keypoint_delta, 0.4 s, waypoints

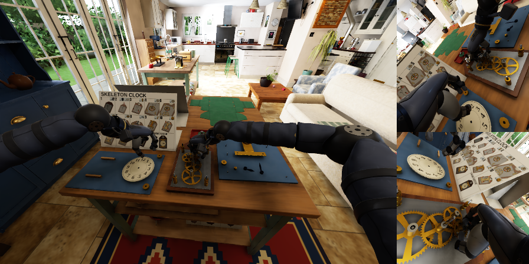R -7 467 443, -3 100 3, -76 -4 64, 8, tips 18 30 106, 18 61 107, 6 45 63, -10 43 56, -22 41 51. L -200 372 374, 0 100 0, -57 0 -82, 33, tips 15 -23 124, 24 -71 125, 6 -71 125, -10 -41 66, -21 -39 60. Base. Camera 509, 0 60 80, 100 0 0

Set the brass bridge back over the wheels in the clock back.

R506437504505500495497500505t499497500i499506500m500499510r500498509l500499507 L500500500503500504497500497t500501500i500500500m500501500r500500500l500500499
